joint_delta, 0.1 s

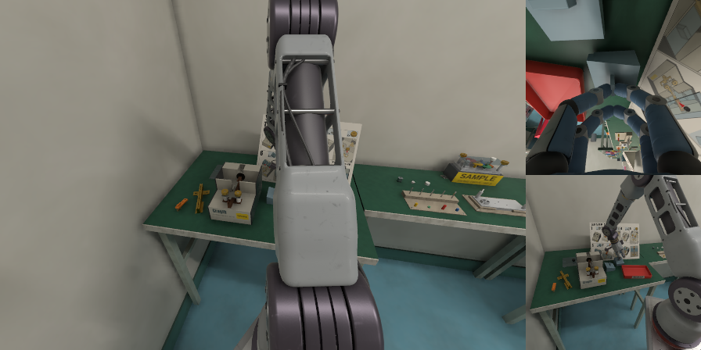R joints 49 41 105 -37 47 40, 549 -472 866, -39 -21 -89, 49 -87 -1, 0, tips 18 -8 146, 18 8 146, -18 5 145, -18 -5 145. Torso joints 403. Base. Head -50 37. Camera 270 123 1388, 51 -62 -60, -77 -64 0

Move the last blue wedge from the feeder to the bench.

R500504504495491507499t500515492i500478489m500479489r500521489 B500500500
